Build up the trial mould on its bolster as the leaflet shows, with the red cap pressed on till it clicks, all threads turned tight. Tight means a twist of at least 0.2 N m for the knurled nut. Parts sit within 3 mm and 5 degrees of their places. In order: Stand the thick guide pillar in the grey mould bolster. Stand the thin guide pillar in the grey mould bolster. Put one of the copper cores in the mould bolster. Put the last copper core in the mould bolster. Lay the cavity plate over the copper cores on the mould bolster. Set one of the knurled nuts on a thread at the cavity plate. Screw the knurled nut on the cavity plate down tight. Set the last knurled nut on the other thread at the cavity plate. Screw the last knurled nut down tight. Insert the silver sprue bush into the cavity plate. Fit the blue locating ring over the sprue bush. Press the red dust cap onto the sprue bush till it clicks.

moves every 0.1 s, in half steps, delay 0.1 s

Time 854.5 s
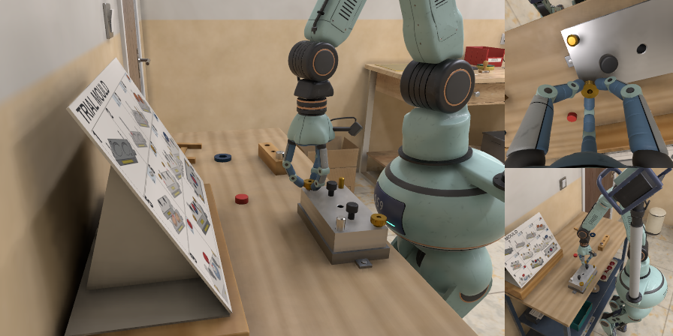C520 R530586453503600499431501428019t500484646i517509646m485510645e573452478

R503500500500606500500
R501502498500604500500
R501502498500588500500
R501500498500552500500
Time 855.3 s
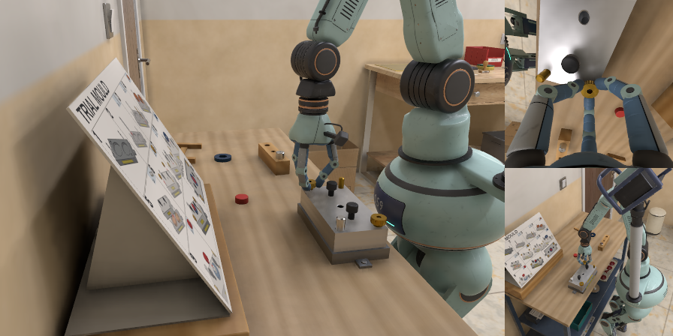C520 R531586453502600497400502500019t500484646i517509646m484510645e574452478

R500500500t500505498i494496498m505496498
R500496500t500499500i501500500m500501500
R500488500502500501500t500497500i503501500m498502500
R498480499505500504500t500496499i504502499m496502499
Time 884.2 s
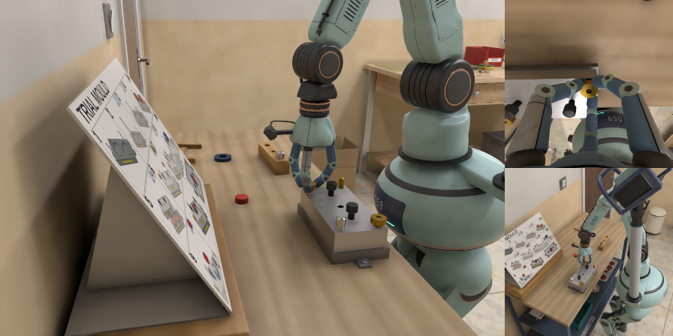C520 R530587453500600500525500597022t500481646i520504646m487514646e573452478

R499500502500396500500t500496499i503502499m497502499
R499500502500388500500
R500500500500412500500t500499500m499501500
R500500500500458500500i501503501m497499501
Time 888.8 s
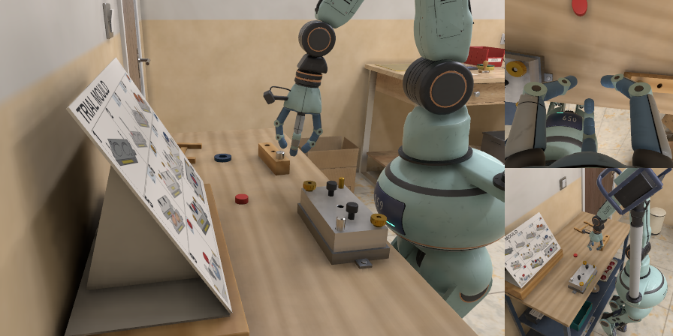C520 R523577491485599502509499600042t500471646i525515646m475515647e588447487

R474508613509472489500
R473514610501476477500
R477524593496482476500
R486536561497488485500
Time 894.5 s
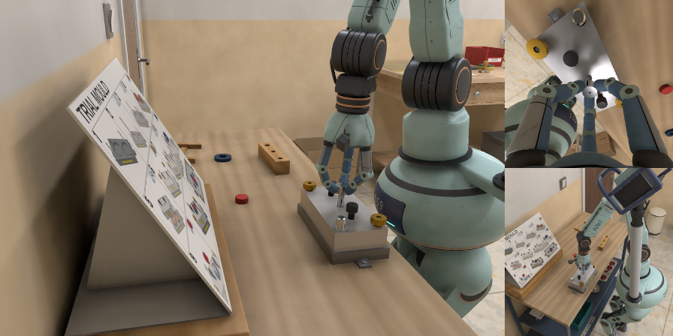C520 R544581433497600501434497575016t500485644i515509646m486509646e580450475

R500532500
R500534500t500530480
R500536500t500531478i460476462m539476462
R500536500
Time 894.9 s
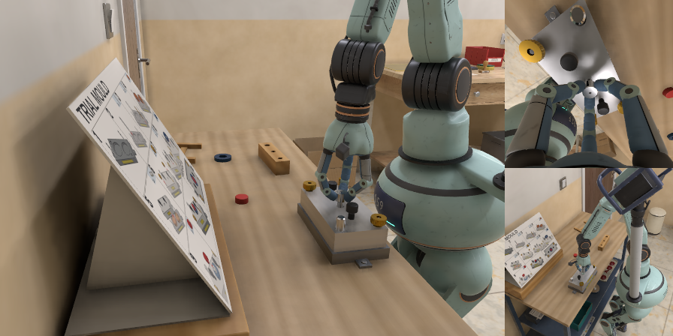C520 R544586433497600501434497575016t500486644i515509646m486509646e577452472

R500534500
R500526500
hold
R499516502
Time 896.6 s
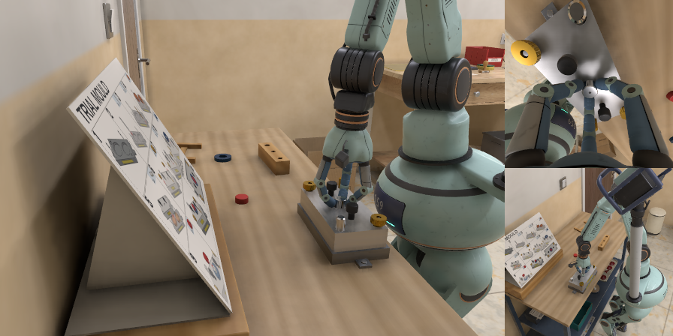C520 R544588434498600502434497575026t500479645i519511646m482511646e575452471

R497472503499500502500t500478501i521512499m479511500
R493450512i513508500m486507500
R476442542496496502500
R457448571493490505500
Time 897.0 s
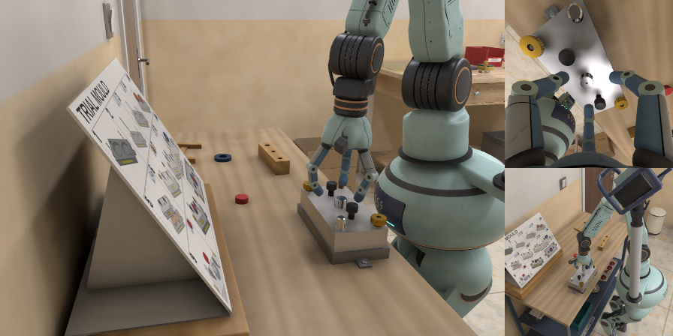C520 R541579438497600500433498574069t500458646i538522646m463521646e582449479

R447464589492488509500
R442482595494486513500
R441494596497486519500i499499500
R440500598502484523500
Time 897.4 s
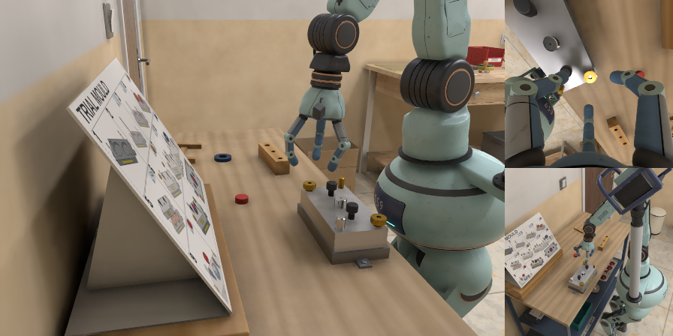C520 R529573458488599493426495567070t500457646i538522646m463521646e590447486

R440506601508484522500
R440510598512484520500
R440514598516484518500
R438516599518484515500
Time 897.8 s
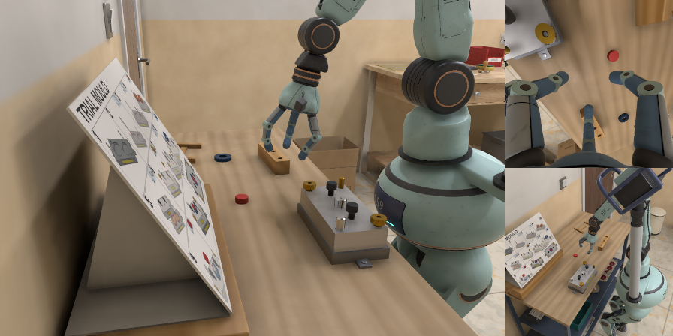C520 R515575479474596497420480556069t500457646i537521646m463521646e587447486

R437516598519484511500
R437518598519484505500
R437520601517484498500
R437520601516484493500
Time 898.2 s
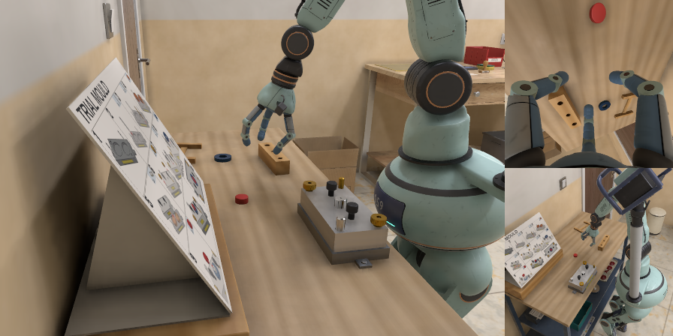C520 R501579501470595505414471543069t500457646i537521646m463521646e574451489

R437520598511484486500
R435524600507484480500
R435526597500486474500
R435528597496488471500
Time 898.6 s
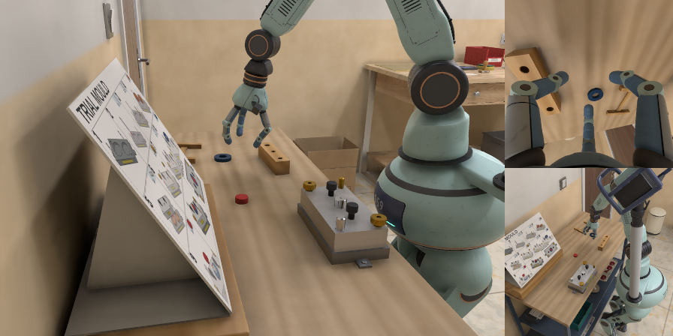C520 R488584522484598506406483531069t500457646i537521646m463521646e556459498

R436536595493488474500
R443542588493490481500
R461546559496492489500
R479546532498496496500
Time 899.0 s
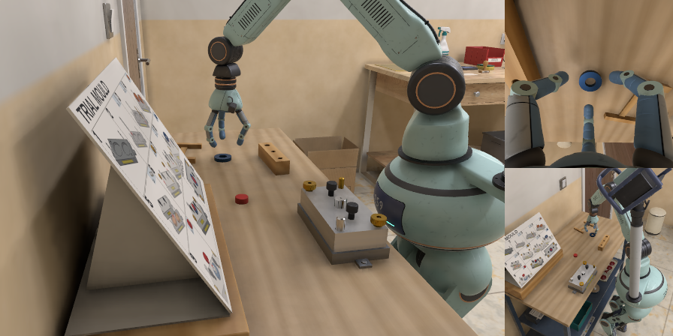C520 R477593540500600500403500524069t500457646i537521646m463521646e539475510

R493528512500498500500
hold
hold
hold
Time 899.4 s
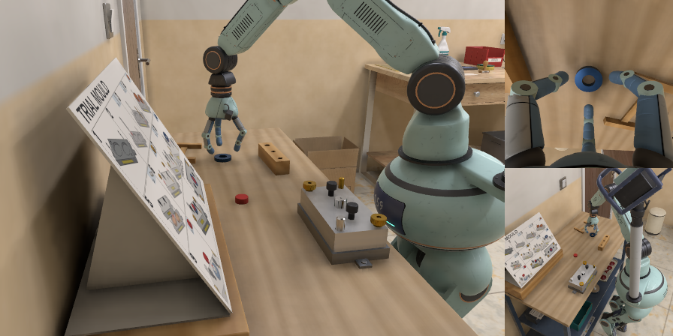C520 R476596542500600500403500523069t500457646i537521646m463521646e537478512

hold
hold
R500510500t500504500i496498500m504498500
R499520502
R499526502t500504500i496498500
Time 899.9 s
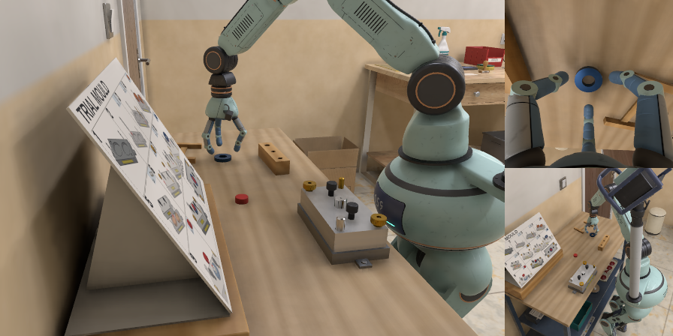C520 R476598542500600500403500523066t500459646i536521647m464520646e536479512

R500528500t500504500i496498500m504498500
R500524500t500504500i496498500m504498500
R500516500t500504500i496497500m504498500
R500508500t500504500i496497500m504498500
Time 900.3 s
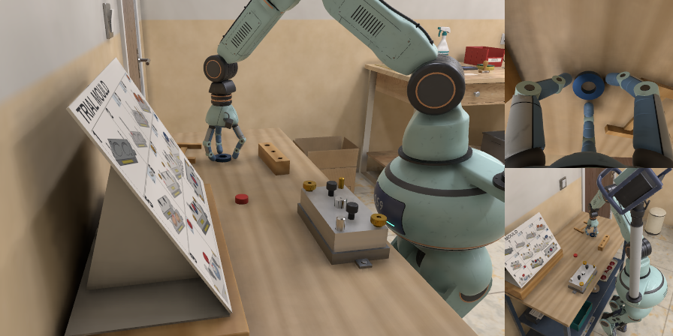C520 R476603542500600500403500523056t500464646i531518647m469518646e534482513

Rt500504500i496498500m504498500
Rt500504500i496498500m504498500
Rt500504500i496498500m504498500
Rt500501500i496498500m499500500
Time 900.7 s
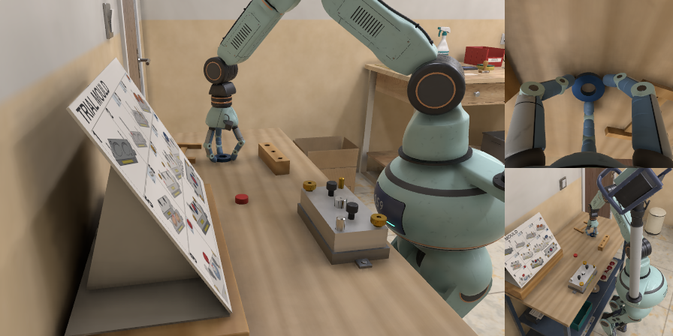C520 R476603542500600500403500523047t500469647i527516647m472516647e534482513

Ri499499500m501499500
Rt500508497i489494496m511493496
Rt500517494i479488491m522487491
R501498498t500522491i473485486m527484486
R506480489i475485487
R515458476502498504500m525485487
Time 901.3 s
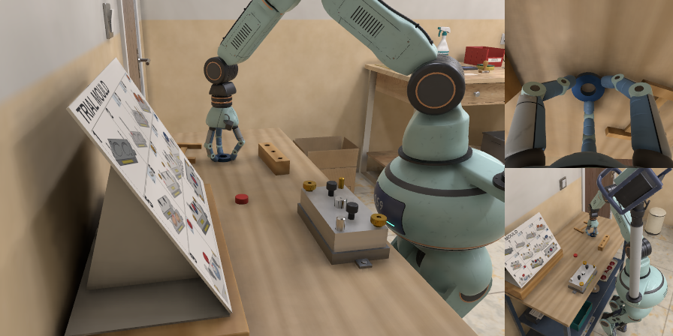C520 R476602541500600500403500523042t500470646i525515646m475515646e535480513

R533450447507496511500
R551454423510494516500
R560458409511490522500
R560464409510490526500
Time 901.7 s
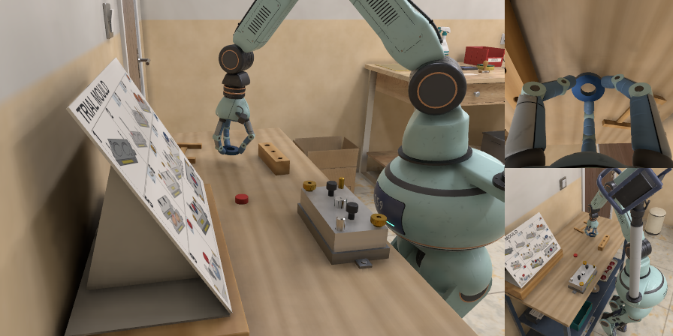C520 R486592526488599506402487518042t500470646i525515646m475515646e549465501

R562468406507490526500
R564472407503488521500
R562474406500486513500
R559476406496486507500
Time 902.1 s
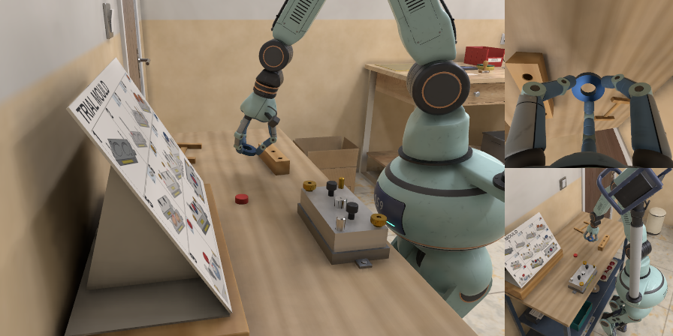C520 R499585506470595508405470508042t500470646i525515646m475515646e567454490

R559476406493488502500
R559476406493486496500
R558478405492486491500
R558480405492486485500
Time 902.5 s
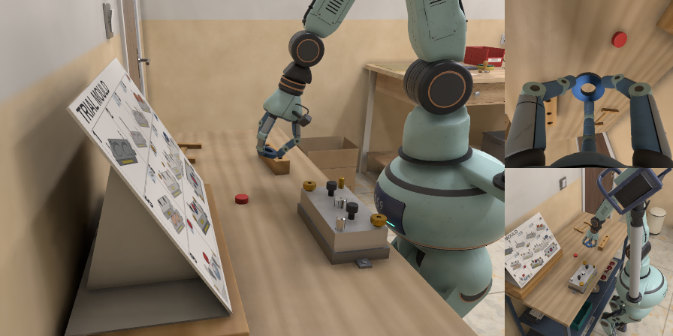C520 R512579485470595501405470500042t500470646i525515646m475515646e582449486

R558480402491486482500i477484487m524484487
R559480401493486481500
R558482402495486478500
R558484402499488476500
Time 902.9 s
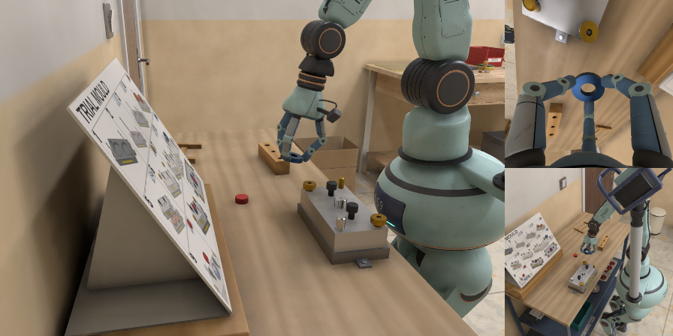C520 R525575464483598495402483491042t500470646i525514646m475515646e590447486

R557490399502488476500
R556496401504490480500
R558506402506490484500
R554518410507492488500
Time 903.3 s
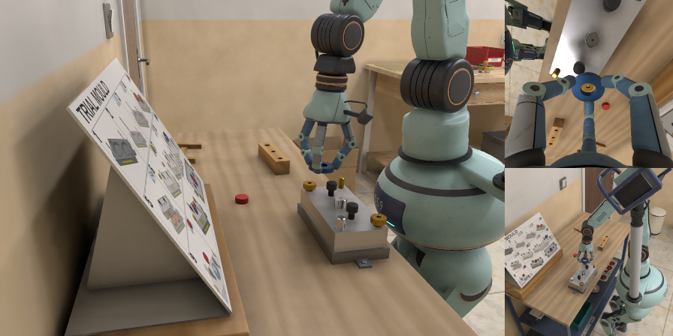C520 R538574443497600498401496483042t500470646i525514646m475515646e586448483

R537534437
R517542470501498496500
R506528489
hold
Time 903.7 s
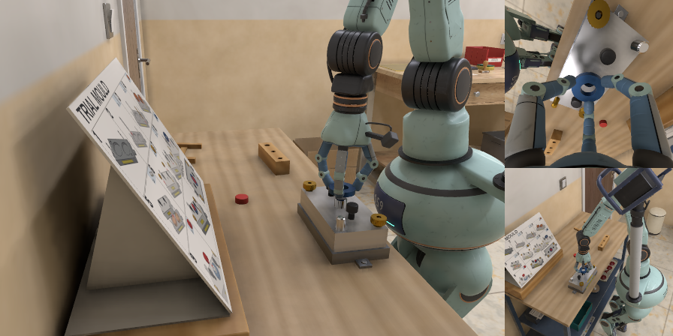C520 R544581434500600501402500481042t500470646i525514646m475515646e579450475

hold
R500500500
R498502499m523483487
R498508499
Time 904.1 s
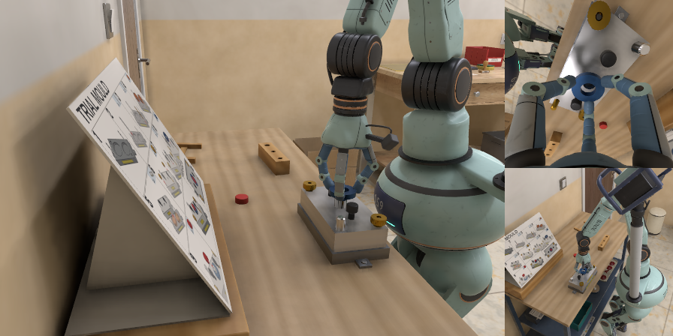C520 R544582434500600500402500481042t500470646i525514646m475515646e579450475

R498514499
R498518499
R498518499
R500520500
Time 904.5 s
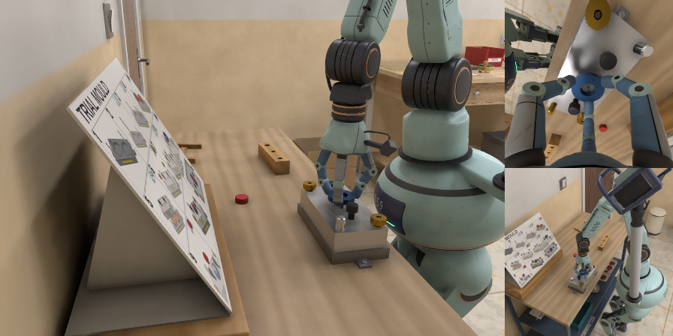C520 R543585434500600500402500481042t500470646i525514646m475514646e576452473

R500520500i478484488
hold
hold
hold
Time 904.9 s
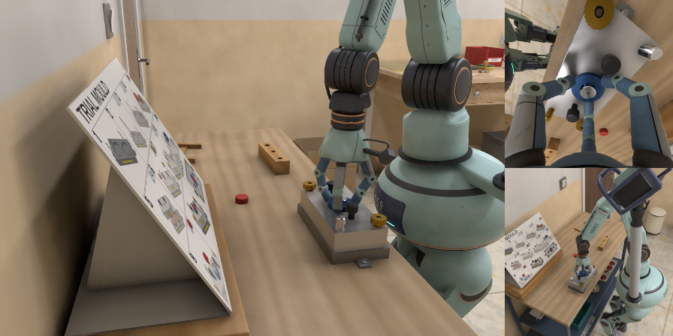C520 R543588434500600500402500481042t500470646i525514646m475514646e575453471

R500500500t500518493i481486491m520486490
Rt500508498i492494497m509494497
Rt500499500i501500500m499500500
Rt500497500i502501500m498501500
Rt500496500i503502500m496502500
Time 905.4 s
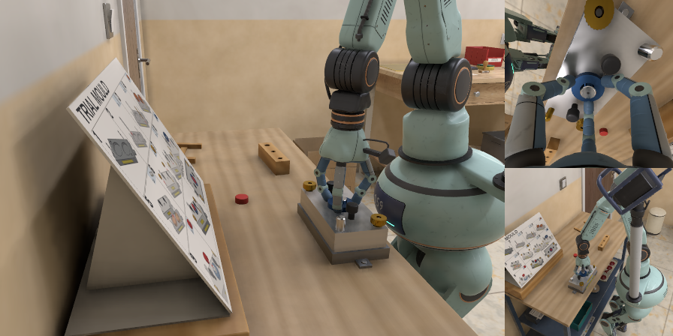C520 R543588434500600500402500481046t500468646i526515646m473515646e575453471

Rt500494500i506504500m494503500
Ri506504500m494503500
Rt500498500
Rm498501500
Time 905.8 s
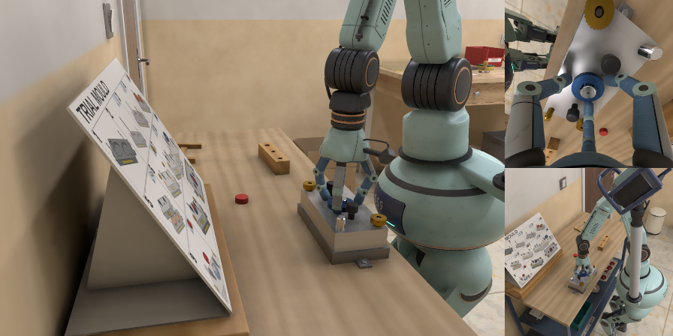C520 R543588434500600500402500481058t500462646i532518646m468518646e575453471

R500482500
R497458503499500502500
R482438516491502508500
R460432532483502514500
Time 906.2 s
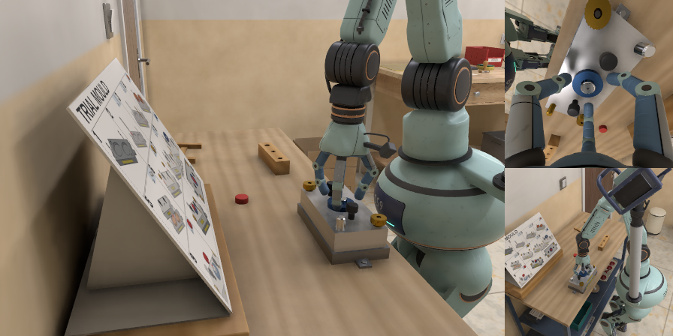C520 R543582434499600499402499481060t500462646i533519646m467519646e581450478

R440450547478502523500
R424476557478504533500
R419498560489506529500
R416512560500506518500
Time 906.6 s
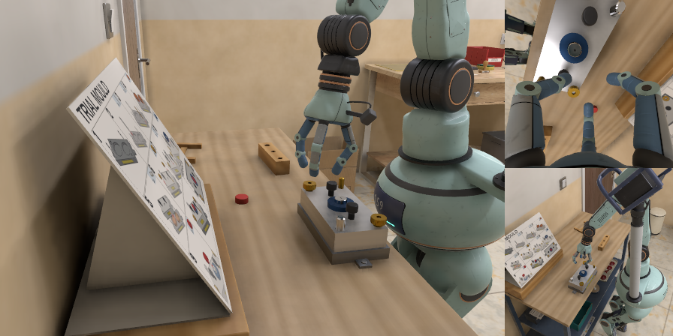C520 R528573444480596483404477485060t500463646i533519646m467519646e590447486

R415522559507506511500
R415526559511506506500
R415532559514504493500
R414540556516504477500
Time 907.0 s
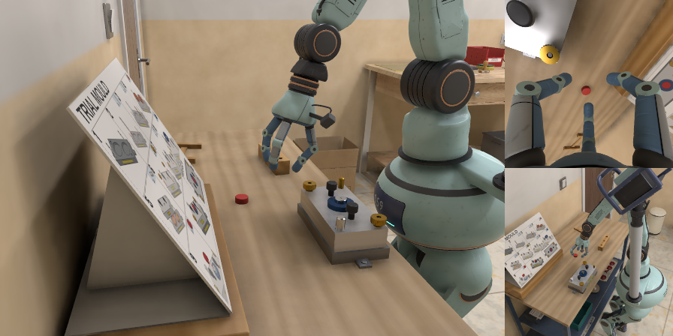C520 R510577457473596489405472488060t500463646i533519646m467519646e576450482

R419554550517504467500
R431564542514502465500
R457564527508502475500
R481556513505502488500
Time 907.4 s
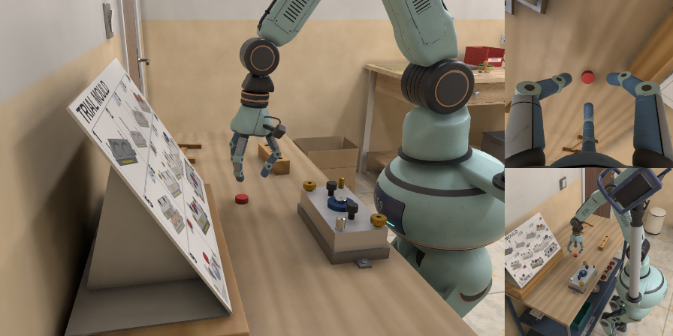C520 R494590468497600499401497488060t500463646i533519646m467519646e552463480

R496534505
R500512500
hold
hold
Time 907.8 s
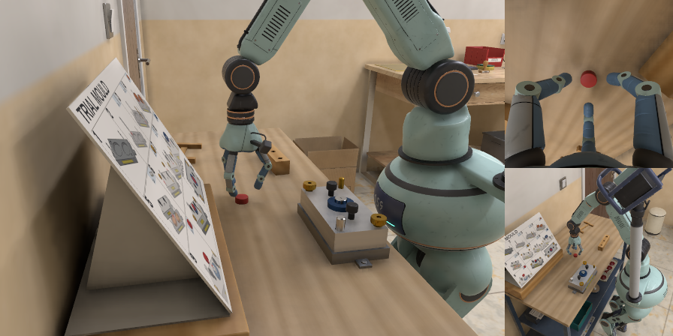C520 R493596469500600500401500488060t500463646i533519646m467519646e548465479

R500510500t500503500i498498500m503499500
R500520500t500504500i497498500m504498500
R500528500t500504500
R500530500t500504500i497498500m504498500
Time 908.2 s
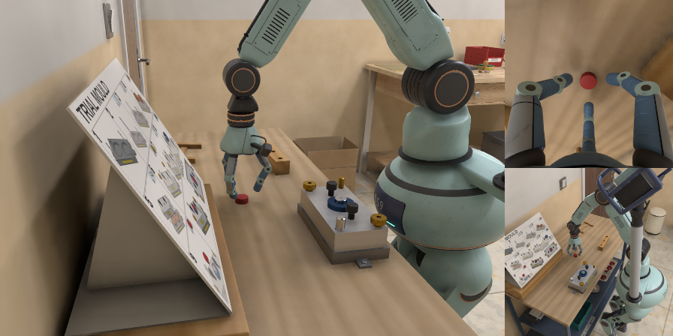C520 R493599469500600500401500488054t500466646i531518646m469517646e545467479

R500524500t500504500i497498500m504498500
R500516500t500504500i497498500
R500508500t500504500i497498500m503498500
R500502500t500504500i497498500m503498500
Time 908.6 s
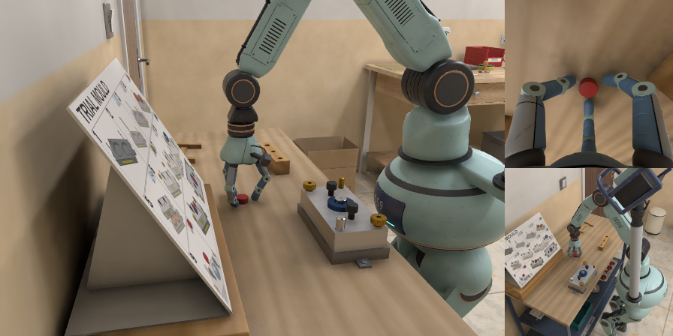C520 R493603469500600500401500488046t500470646i528516646m473515646e543469478

Rt500504500i497498500m503498500
Rt500504500i500500501m503498500
Rt500504500m503498500
Rt500504500i502502500m503498500
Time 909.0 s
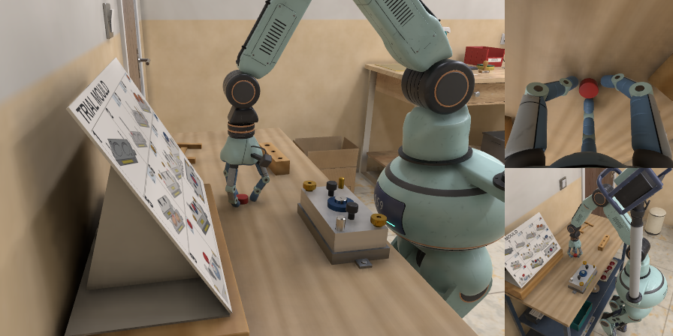C520 R493603469500600500401500488038t500474646i526514646m477513646e543469478

Rt500504500m503498500
Rt500504500m503498500
Rt500504500m503498500
Rt500504500m499501500
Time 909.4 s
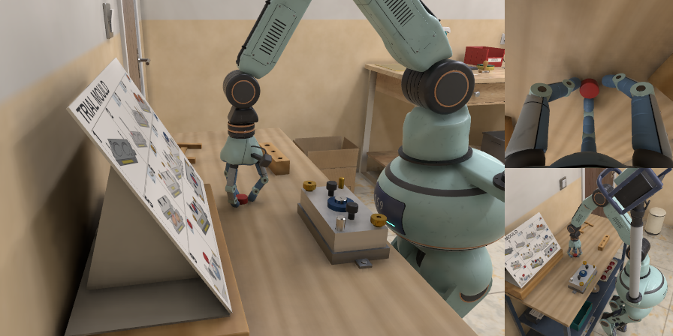C520 R493603469500600500401500488035t500478646i527516646m480511646e543469478

Rt500505500
Rt500508497i490494497m510494496
Rt500516491i478487490m523487487
Rt500524485i468481481m533481478
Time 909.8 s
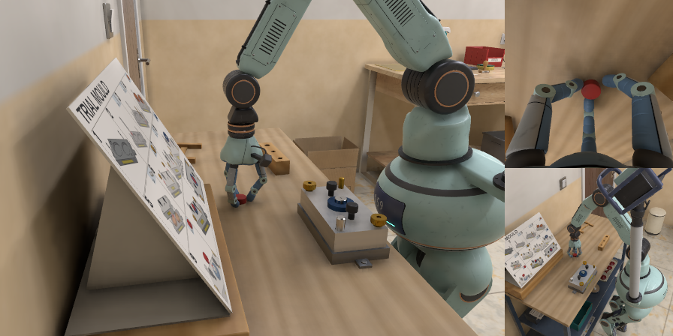C520 R493603469500600500401500488026t500484645i524514645m483510645e543469478

Rt500521487i470483482m529484480
Rt500519489m528486482
R500490500499500502500m527488482
R504468498
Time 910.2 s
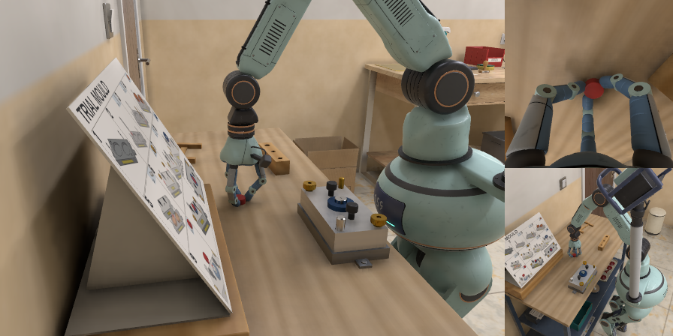C520 R493603469500600500401500488022t500486644i524513645m485506644e544469478

R515444492497498510500
R532428480494498526500
R551424470491498536500
R567432460488496537500
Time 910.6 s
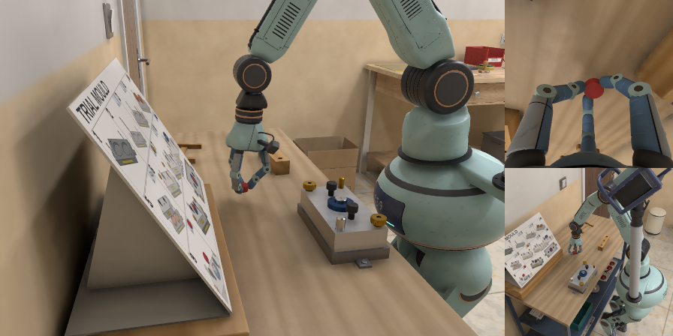C520 R496593467490599498401490488022t500487644i524513645m485507644e554461479

R575448453487496525500
R577462447490496509500m528489481
R577470445493494496500
R580474441493494489500
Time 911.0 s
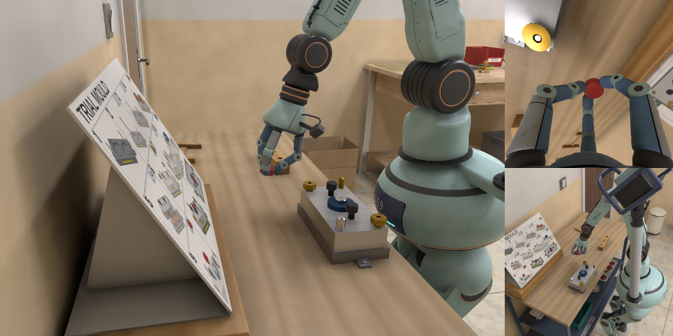C520 R513579455471595488406470487022t500487644i524513645m485507644e582449483

R582478438498494480500
R582484438509496471500
R580492439515496466500
R575504440520496470500
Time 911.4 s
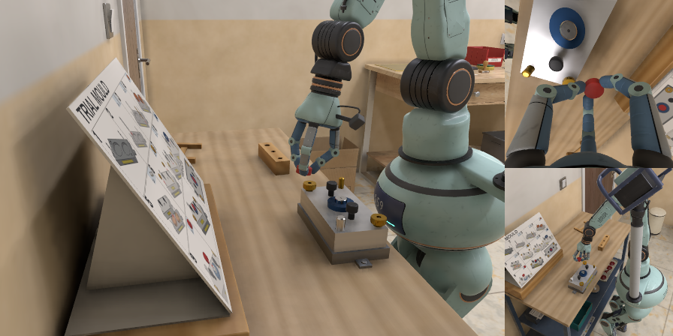C520 R532575442486599490403485483022t500487644i524513645m485507644e586448483

R562520450518498478500
R538534469510498488500
R515534489
R504518498500500497500
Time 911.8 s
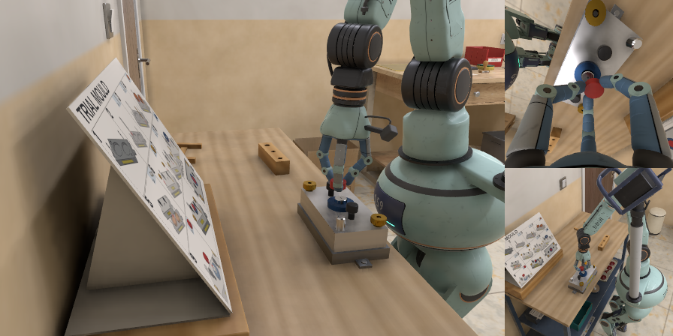C520 R543580434499600500402499480022t500487644i524513645m485507644e580450476

Ri469484481m529489481
hold
hold
R499508507499500492500
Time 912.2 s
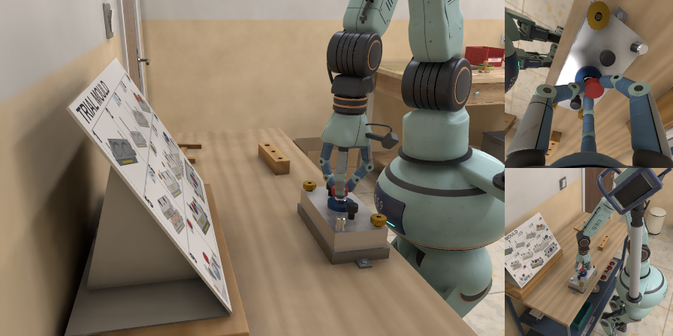C520 R544581434500600500402500480022t500487644i524512645m485508644e580450476

R498514514497500482500t501518490i468484481
R497516513497500485500
R498516509498500493500
R502516504
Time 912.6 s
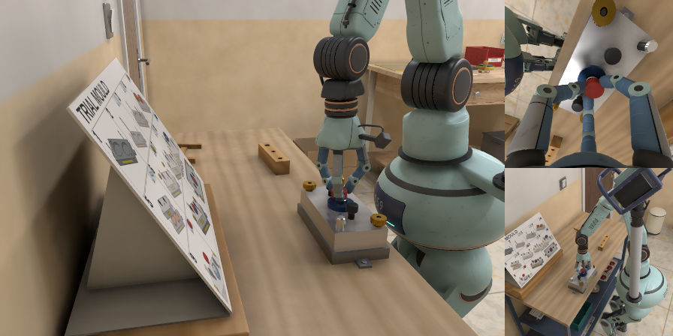C520 R543584436509600498402508480022t500487644i524512645m485508644e576452474

R502516501t501517490i468485482
R502522501501500498500
R502526501t500519489i470484484m527485481
R502528501
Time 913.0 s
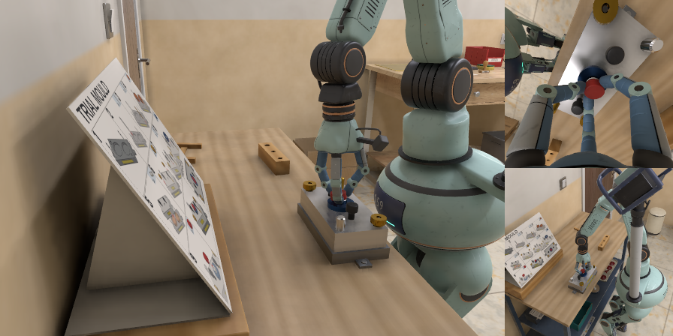C520 R543585436510599497402509480021t500488643i524512644m486508644e574452473

R502532501
R502530501t500513492i471487486m519493487
R500536500
R500536500
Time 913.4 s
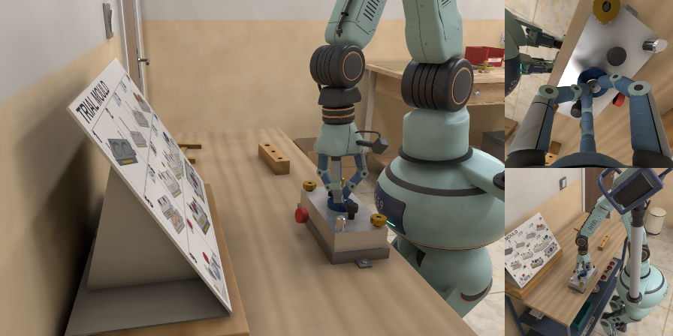C520 R544587436510599496402509480011t500492641i524510642m492501640e574452473

Rt500511494i474489488m517494489
Rt500508497i478491492m513497493
Rt500504499i483494496m508499497
Rt500500502i488497499m503502500
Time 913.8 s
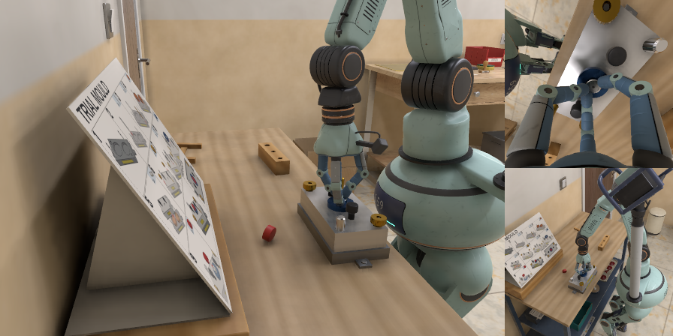C520 R544587436510599496402509480012t500492640i524510642m492501640e573453473

R500528500t500496504i493500502m498505503
R502514501t500494505i496502503m496506504
R502504501
R502500501t500495503
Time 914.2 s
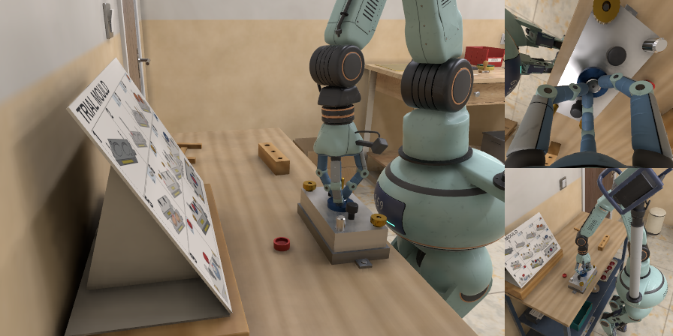C520 R544586436510599496402509480016t500489642i524511643m490505643e574452473

R502498501t500499501i496501501
Rm499501500
Rt500502500i494499500m501500500
Ri494498499
